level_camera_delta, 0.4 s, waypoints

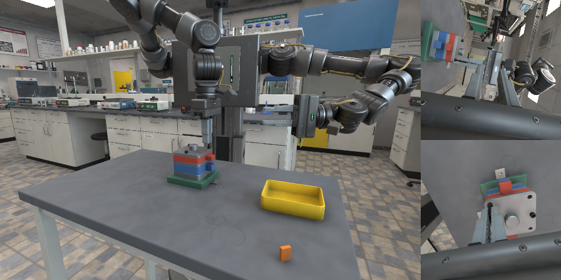R -11 144 630, 0 100 0, -42 0 -91, 4. L 152 67 564, -100 0 2, 0 -100 0, 24. Camera 267, 0 23 97, 100 0 0

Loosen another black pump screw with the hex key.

R500501498500463500496 L501500499500500500500
